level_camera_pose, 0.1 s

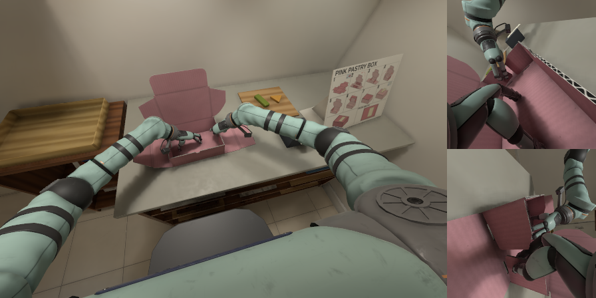R -19 562 449, -16 88 45, -94 0 -34, 0, tips 11 33 104, 17 42 105, 2 42 103. L -144 586 386, 2 100 2, -88 3 -47, 81, tips 12 11 102, 18 -90 104, 5 -91 104. Base. Head -14 53. Camera 1398, 2 84 53, 100 -2 0
R495641362484588545406500466000t500500500i500500500m500500500 L464647347502600502412503453081t500500500i500500500m500500500 B500500500 E500500

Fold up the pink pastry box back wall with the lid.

R495642362484588544406500466000t509535478i498475485m502492497 L464651347501600500412501452073t502495501m495504502
